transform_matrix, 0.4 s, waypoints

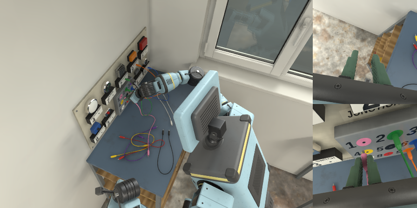R 712 -171 204, 72 1 -70, 1 -100 0, 11. L 450 416 293, 41 9 -91, 18 -98 -1, 28. Base. Camera 177 586 1279, 25 -57 -78, -91 -42 1
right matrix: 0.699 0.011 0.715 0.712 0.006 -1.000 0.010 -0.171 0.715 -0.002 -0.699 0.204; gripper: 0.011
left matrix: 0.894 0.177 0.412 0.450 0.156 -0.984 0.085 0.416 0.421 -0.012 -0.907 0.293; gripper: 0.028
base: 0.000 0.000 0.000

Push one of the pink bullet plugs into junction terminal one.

right matrix: 0.713 0.003 0.701 0.720 -0.001 -1.000 0.004 -0.175 0.701 -0.004 -0.713 0.201; gripper: 0.000
left matrix: 0.894 0.177 0.412 0.450 0.156 -0.984 0.085 0.415 0.421 -0.012 -0.907 0.293
